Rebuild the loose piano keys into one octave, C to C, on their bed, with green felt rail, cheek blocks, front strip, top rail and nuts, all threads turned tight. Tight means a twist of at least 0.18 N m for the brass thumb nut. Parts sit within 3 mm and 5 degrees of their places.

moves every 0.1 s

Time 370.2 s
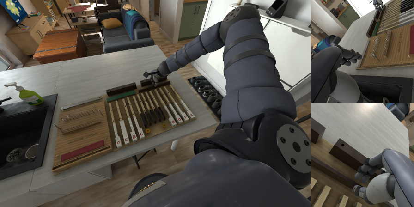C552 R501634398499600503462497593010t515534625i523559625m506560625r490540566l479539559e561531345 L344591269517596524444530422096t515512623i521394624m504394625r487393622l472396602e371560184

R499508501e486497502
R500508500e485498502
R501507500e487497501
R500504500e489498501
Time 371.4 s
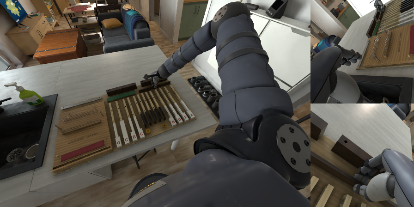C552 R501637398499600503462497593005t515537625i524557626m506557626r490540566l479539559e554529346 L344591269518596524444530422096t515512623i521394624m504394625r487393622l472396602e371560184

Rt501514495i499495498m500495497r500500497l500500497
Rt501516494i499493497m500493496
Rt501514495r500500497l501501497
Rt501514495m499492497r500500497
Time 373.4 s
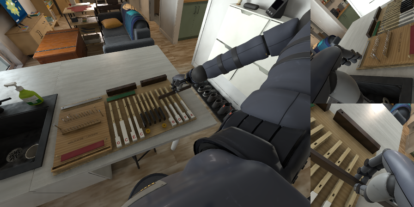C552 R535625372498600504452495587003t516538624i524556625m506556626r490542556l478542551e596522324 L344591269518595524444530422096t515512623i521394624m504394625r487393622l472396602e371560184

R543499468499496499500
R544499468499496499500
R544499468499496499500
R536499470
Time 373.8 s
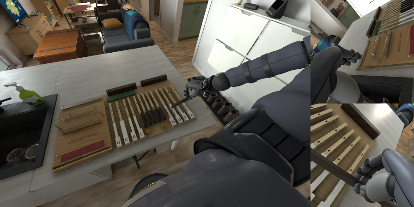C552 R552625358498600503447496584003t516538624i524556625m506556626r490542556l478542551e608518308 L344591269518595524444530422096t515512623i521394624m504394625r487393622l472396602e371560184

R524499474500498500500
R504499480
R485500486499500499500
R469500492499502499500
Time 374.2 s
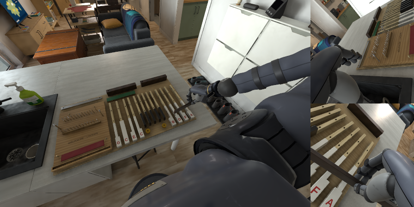C552 R551624351498600503446496584003t516538624i524556625m506556626r490542556l478542551e612517301 L344591269517596524444530422096t515512623i521394624m504394625r487393622l472396602e371560184

R461500495499502499500e490510525
R461500495499502500500e491515525
R467500496500502500500
R476500497
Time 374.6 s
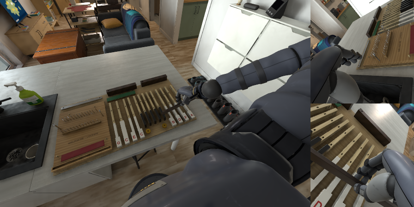C552 R535624349498600503448497586003t516538624i524556625m506556626r490542556l478542551e609523311 L344591269518596524444530422096t515512623i521394624m504394625r487393622l472396602e371560184

R485500498
R493499500
R498499500
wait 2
R500500500
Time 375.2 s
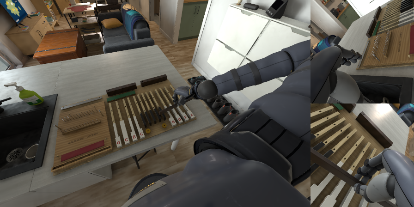C552 R533624349498600503448497586003t516538624i524556625m506556626r490542556l478542551e609527313 L344591269518596524444530422096t515512623i521394624m504394625r487393622l472396602e371560184

Re505505497
Re508512494
Re509515493
Re509514493
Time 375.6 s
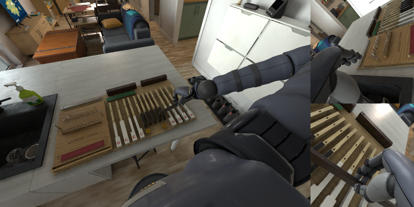C552 R533624349498600503448497586003t516538624i524556625m506556626r490542556l478542551e612531311 L344591269518596524444530422096t515512623i521394624m504394625r487393622l472396602e371560184

Re508513494
Re506511495
Re505512495
Re505511495
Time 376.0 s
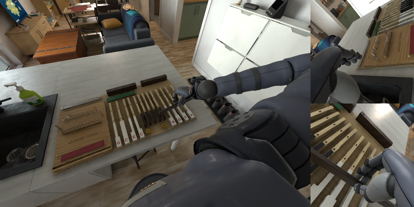C552 R533624349498600503448497586003t516538624i524556625m506556626r490542556l478542551e614537309 L344591269518596524444530422096t515512623i521394624m504394625r487393622l472396602e371560184

Re505510495
Re503510496
Re503510496
Re505509495
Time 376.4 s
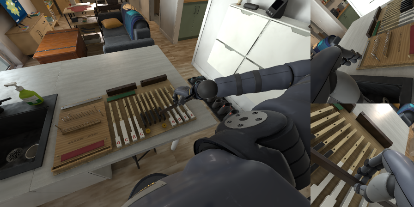C552 R533624349498600503448497586003t516538624i524556625m506556626r490542556l478542551e616541307 L344591269518596524444530422096t515512623i521394624m504394625r487393622l472396602e371560184

hold
Re504508496
hold
Re502509497
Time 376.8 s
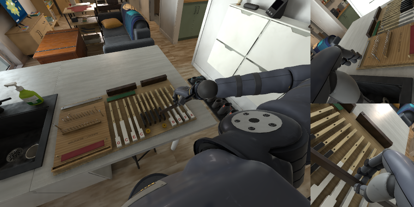C552 R532624349498600503448496586003t516538624i524556625m506556626r490542556l478542551e617544305 L344591269518596524444530422096t515512623i521394624m504394625r487393622l472396602e371560184

hold
Re503509496
hold
R496499499e501509501
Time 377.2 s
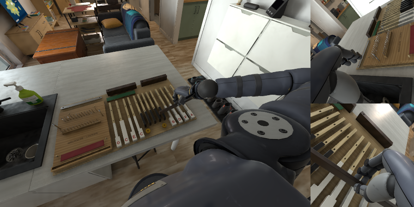C552 R533624349498600503448497586003t516538624i524556625m506556626r490542556l478542551e618547304 L344591269518596524444530422096t515512623i521394624m504394625r487393622l472396602e371560184

R490499497500501500500
R479498496
R467499493500502500500
R454499490500503500500
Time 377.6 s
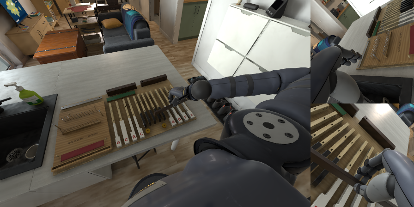C552 R524624347498600503450497587003t516538624i524556625m506556626r490542556l478542551e614551312 L344591269517596524444530422096t515512623i521394624m504394625r487393622l472396602e371560184

R444498488500503500500
R440497487500503500500e439518557
R439497486500503500500e432517552
R440497484501503500500e427517544
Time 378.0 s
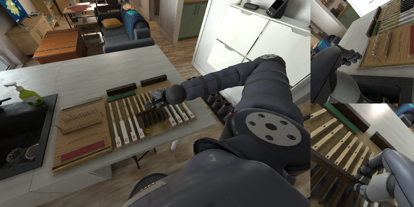C552 R499623341498600503454496589003t516538624i524556625m506556626r490542556l478542551e590559335 L344591269517596524444529422096t515512623i521394624m504394625r487393622l472396602e371560183

R442499481501503500500e424518534
R444498477501502500500t500514495m500493496r500501499e423517524
R447499471501502500500e422511517
R450500465503501500500e421511509
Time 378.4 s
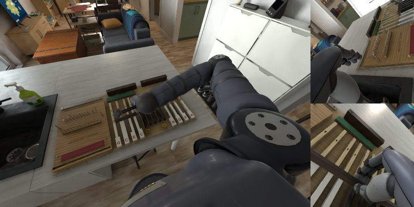C552 R476623332498600504458496590003t515538624i524556625m507556625r490543556l478542551e558566346 L344591269517596524444529422096t515512623i521394624m504394625r487393622l472396602e371560184

R453500461504500500500e422513500
R454501457504500500500e423516491
R455502456504501501500e425515483
R455501456504501501500e429514476
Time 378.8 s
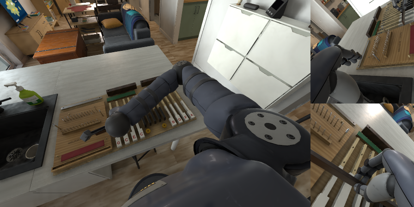C552 R456623315498599510459490590003t515538624i524556625m507556625r490543556l478542551e525572343 L344591269517596524444529422096t515512623i521394624m504394625r487393622l472396602e371560184

R455501456503500500500e434511471
R455501456503500500500e438508466
R455501456504500501500e445512461
R457502458504500501500
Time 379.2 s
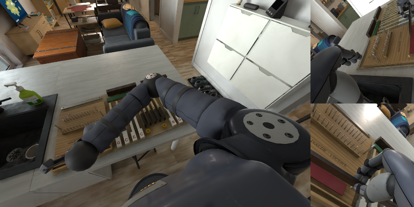C552 R436623297498599516459485590003t515538624i524556625m507556625r490543556l478542551e498577329 L344591269518596524444529422096t515512623i521394624m504394625r487393622l472396602e371560184

R461504461503500501500
R468506469503500501500
R477507477
R487507487e491509483
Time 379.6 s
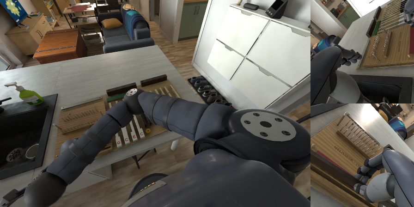C552 R422626283498598520460481590003t515538624i524556625m507556625r490543556l478542551e484580314 L344591269518596524444530422096t515512623i521394624m504394625r487393622l472396602e371560184

R495507495e499511491
Re502508497
R500501501
hold
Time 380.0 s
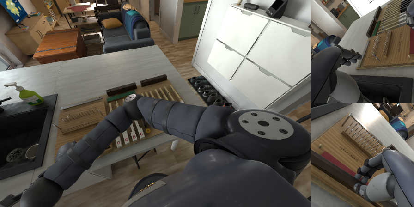C552 R420628282498598519459481590003t515538624i524556625m507556625r490543556l478542551e483583311 L344591269518596524444530422096t515512623i521394624m504394625r487393622l472396602e371560184

R500500500
hold
R501500500500501500500
R501501500500502501500t502514495
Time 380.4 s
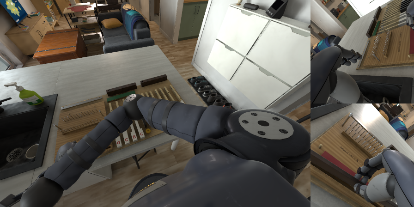C552 R420628282498598519460481590003t515538624i524556625m507556625r490543556l478542551e484583311 L344591269518596524444530422096t515512623i521394624m504394625r487393622l472396602e371560184

R500502500
R500503500
R500503500
R501503500
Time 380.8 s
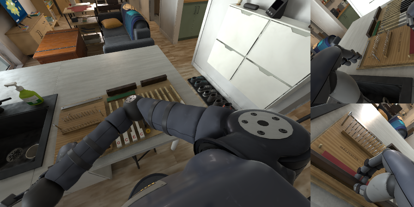C552 R420629282497598519461481590003t516538624i524556625m507556625r490543556l478542551e484584311 L344591269518596524444530422096t515512623i521394624m504394625r487393622l472396602e371560184

R501502500
R501502499
R501501498
R501501497
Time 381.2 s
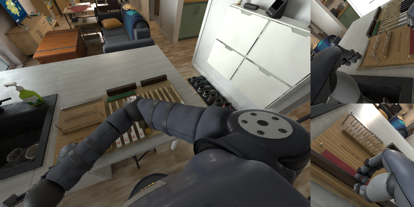C552 R420630281497598519461481590003t516538624i524556625m507556625r490543556l478542551e484584311 L344591269518596524444530422096t515512623i521394624m504394625r487393622l472396602e371560184

R501501498498500499500
R500501501496501498500e504506500
R499501503494501498500
R497501504493500497500
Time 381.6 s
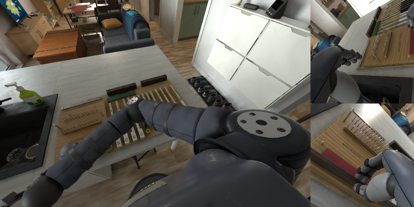C552 R420631281499599514462487591003t516538624i524557625m507556625r490543556l478542551e485586311 L344592269518596524444530422096t515512623i521394624m504394625r487393622l472396602e371560184

R496502503493500497500
R497502503494500498500
R498502502495500499500
R499502501497500501500
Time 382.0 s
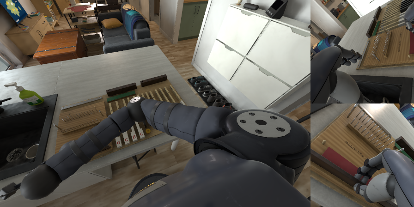C552 R419632282503600505461496592003t515538624i524556625m507556625r490543556l478542551e486587312 L344592269518596524444530422096t515512623i521394624m504394625r487393622l472396602e371560184

R500502500
R501502499500500502500
R501502500499500502500
R501503500499500502500
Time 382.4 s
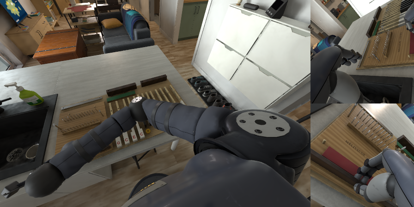C552 R420632282500600504462497592003t515538624i524556625m507556625r490543556l478542551e488588313 L344592269518596524444530422096t515512623i521394624m504394625r487393622l472396602e371560184

R501502500
hold
hold
Rt501510497i499495499m499495498
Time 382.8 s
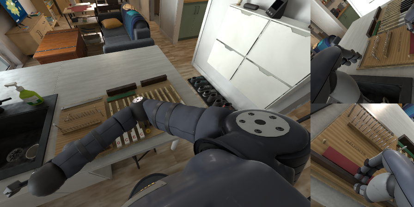C552 R420633282499600503462497592003t516538624i524556625m507556625r490543556l478542551e488589313 L344592269518596524444530422096t515512623i521394624m504394625r487393622l472396602e371560184

Rt500503499i500499499m500498499
Rt500499500i500501500m500501500
Rt500498500i500502500m500502500
Rt500497500i500503500m500503500
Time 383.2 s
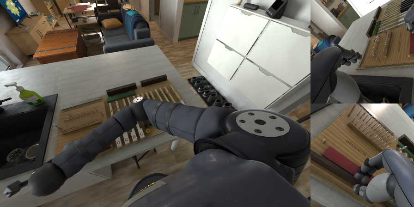C552 R420633282499600503462497592008t515536625i524558625m507558625r490543556l478542551e488589313 L344592269518596524444530422096t515512623i521394624m504394625r487393622l472396602e371560184

Ri500503500m500503500
Rt500498500i500501500r500499502l500499501
Rr500498504l500499503
Rt500499500r500497504l501498505
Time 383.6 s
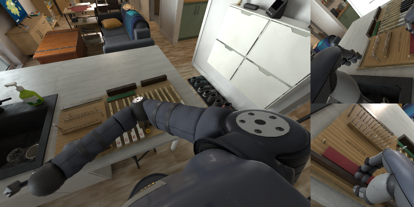C552 R420633282499600503462497592012t515534625i524560625m507561625r490541558l478541553e488589313 L344592269518596524444530422096t515512623i521394624m504394625r487393622l472396602e371560184

Ri500501500r500500505l501497504
Rr500500503l501499504
Rr500500502l501499504
Rr500500502l500500503
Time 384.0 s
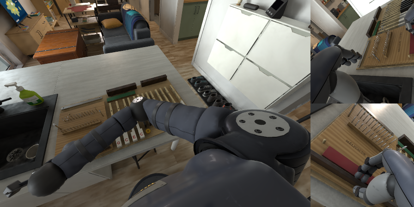C552 R420633282499600503462497592013t515533625i524561625m507561625r490541563l479539558e488589313 L344592269518596524444530422096t515512623i521394624m504394625r487393622l472396602e371560184

Rr500500502l500500502
Rr500500502 Lr500502501
Rr500500502 Li501500500m501500500r500525500l501510505
Li502500500m502500500r501555484l504540505
Li502500500r502558458l507562483
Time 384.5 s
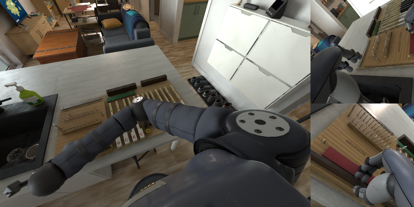C552 R420633282499600503462497592013t515533625i524561625m507561625r490541565l478539560e488589313 L344592269518596524444530422096t515512623i522395624m505394625r488424620l473412609e371560184

Lr502536446l506550456
Lr501511464l503522457
Lr501501486l500502475
Lr500500497l500500494
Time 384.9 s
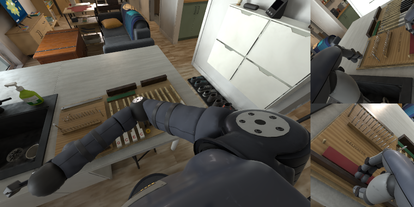C552 R420633282499600503462497592013t515533625i524561625m507561625r490541566l478539560e488589313 L344592269518596524444530422096t515512623i523394624m506394625r490460568l479461563e371560184

Lr500500498l501500498
Ll501500498e500494498
hold
Le499490499
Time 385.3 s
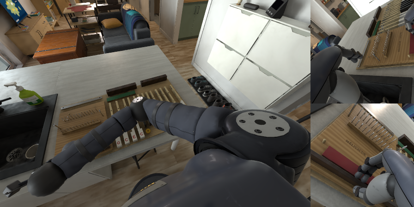C552 R420633282499600503462497592013t515533625i524561625m507561625r490541566l478539560e488589313 L344591269518596524444530422096t515512623i523394624m506394625r490460566l479462560e371558183

hold
Le500488497
Ll500499500
Le500491498
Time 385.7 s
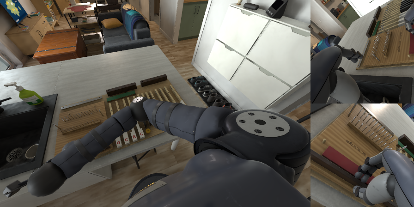C552 R420633282499600503462497592013t515533625i524561625m507561625r490541566l478539560e488589313 L344591269517596524444530422096t515512623i523394624m506394625r490460566l479461560e371554183

Le499491500
hold
hold
hold
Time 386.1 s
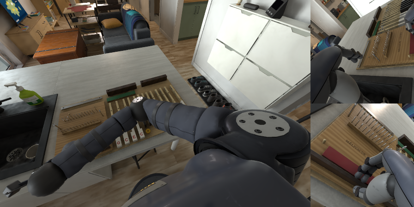C552 R420633282499600503462497592013t515533625i524561625m507561625r490541566l478539560e488589313 L344591269518596524444530422096t515512623i523394624m506394625r490460566l479461560e371552183

R500496500 Lt500494501i500510501m500507500
R501491501 Lt500488501i500515501m500512500
R504485504500498501500 Lt500488501i501513500m500512500
R509480510501495502500 Lt500487500i501511500m500512500
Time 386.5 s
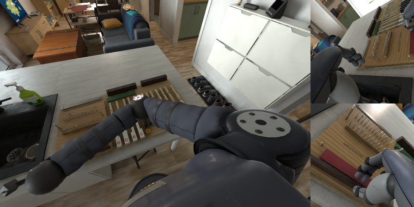C552 R421628284498600503460496591013t515533625i524561625m507561625r490541566l478539560e489587315 L344591269518595524444530422077t515500624i524410625m506406625r490460566l479461560e371552183

R517477519501491503500 Lt500488500i500512500m500512500
R525476528502487503500e532485540 Lt500487500i500513500m500512500
R533478538502482504500e549481549 Lt500488500i500512500m500512500
R539481543502479506500e567480551 Lt500489500i500512500m500512500
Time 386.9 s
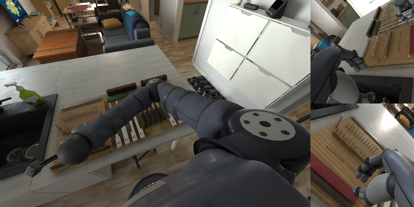C552 R432619297491599505441491580013t515533625i524561625m507561625r490541566l478539560e502581330 L344591269518595524444530422046t515484624i524426625m506422625r490460566l479461560e371552183

R542483545502478506500e581479547 Lt500490500i500505500m500512500
R542483545503478506500e590478537 Lt500491500i500505500m500505500
R541483546503478506500e597475525 Lt500497500i500502500m500504500
R541483546503478506500e602472512 Li500501500m500501500
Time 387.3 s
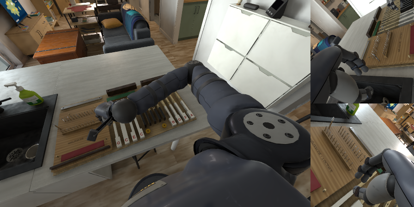C552 R449611316481598505420481556013t515533625i524561625m507561625r490541566l478539560e539572346 L344591269518595524444530422030t515476624i524432625m506431625r490460566l479461560e371552183

R541483546502477506500e602470498 Lt500493498i499504499m500506498r500500499l500500499
R540483545502478506500e593468487 Lt500498500i500501500m501501500r501500500
R536485541502481506500 Lt500493499i500504499m500503499r500500499
R530487536501483505500 Lt500502501i500498501m500498501r500500501
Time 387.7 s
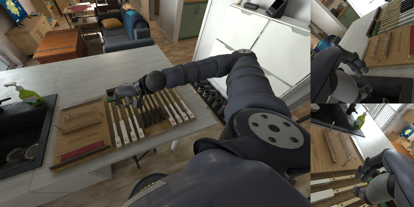C552 R465604333472596501408472529013t515533625i524561625m507561625r490541566l478539560e577559342 L344591269518596524444530422022t515471624i524435625m506434625r490460565l479461559e370552183

R526488533501485505500e539475482 L500500500i500498500
R523489529501487504500 L501501502500499500500
R521491526502488504500 L503502504
R520492524501489503500 L504502505500499500500
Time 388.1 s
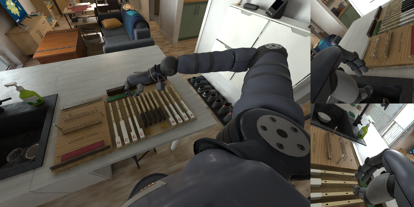C552 R475600345466594498406466511013t515533625i524561625m507561625r490541566l478539560e591551335 L345592270517596524445530422027t515474624i524432625m506432625r490460566l479461559e371552183

R520492524501489503500e513507490 L506502507500498501500
R523490527502486504500e512515490 L511504514499496501500
R528489531502484504500e508514493 L517506521499495500500
R529487533502483505500 L523508528499494500500
